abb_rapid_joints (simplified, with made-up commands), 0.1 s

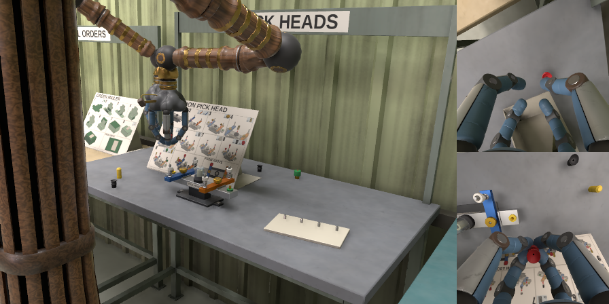R joints 16 68 -103 114 65 -88 61, 450 97 159, 0 0 -100, 77 64 0, 8, tips 0 -13 176, 14 1 175, 1 15 175, -13 -1 175. L joints 51 94 -125 92 93 -55 -121, 686 397 138, 0 0 -100, 93 36 0, 42, tips 0 31 179, 31 0 178, 0 -30 179, -30 0 179. Torso joints 532. Base. Camera -524 -940 507, 76 60 -26, 63 -78 3
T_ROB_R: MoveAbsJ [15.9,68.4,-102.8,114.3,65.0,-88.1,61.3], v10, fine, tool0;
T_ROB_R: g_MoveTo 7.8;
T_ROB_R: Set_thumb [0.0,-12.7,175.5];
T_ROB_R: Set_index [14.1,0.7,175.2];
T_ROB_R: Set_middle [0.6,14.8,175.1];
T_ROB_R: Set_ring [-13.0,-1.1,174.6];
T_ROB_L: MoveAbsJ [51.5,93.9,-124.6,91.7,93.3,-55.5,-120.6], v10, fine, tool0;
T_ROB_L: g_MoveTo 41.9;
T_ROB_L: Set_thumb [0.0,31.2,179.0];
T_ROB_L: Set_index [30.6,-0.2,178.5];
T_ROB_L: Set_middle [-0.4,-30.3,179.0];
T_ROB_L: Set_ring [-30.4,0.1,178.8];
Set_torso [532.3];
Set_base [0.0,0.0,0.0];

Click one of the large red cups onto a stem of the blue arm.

T_ROB_R: MoveAbsJ [12.3,66.7,-103.1,110.9,63.3,-86.8,62.0], v300, fine, tool0;
T_ROB_R: g_MoveTo 0.5;
T_ROB_R: Set_thumb [-1.0,-5.6,171.5];
T_ROB_R: Set_index [4.9,0.0,170.0];
T_ROB_R: Set_middle [-2.5,-2.0,164.4];
T_ROB_R: Set_ring [1.0,2.0,165.6];
T_ROB_L: Set_thumb [0.0,31.6,179.0];
T_ROB_L: Set_index [31.0,-0.8,178.7];
T_ROB_L: Set_middle [-0.8,-30.7,179.1];
T_ROB_L: Set_ring [-30.4,-0.1,179.2];
Set_base [0.1,0.0,0.0];
